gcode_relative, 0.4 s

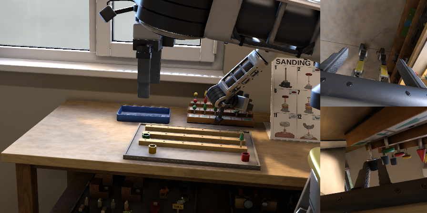R 158 -694 76, -54 -77 -33, 82 -57 0, 18. L 399 64 314, 0 0 -100, 0 -100 0, 110. Base. Camera 259 846 502, 14 -95 -28, -99 -16 4

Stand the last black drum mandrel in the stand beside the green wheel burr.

T1 G91 G1 X0.2 Y-0.4 Z-9.9 A0.0 B0.0 C0.0 S10.3
